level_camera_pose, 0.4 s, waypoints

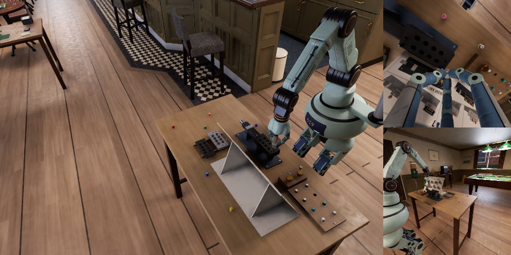R 321 852 796, 0 100 -1, 48 -1 -88, 7, tips 0 -11 146, 10 6 146, -10 6 146. Base. Camera 1003, -5 67 74, 100 8 0
R580713449500600499548499412007t500500500i500500500m500500500 B500500500

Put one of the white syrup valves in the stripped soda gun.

R575718455499600500543500410000t500508496i489495494m510494494
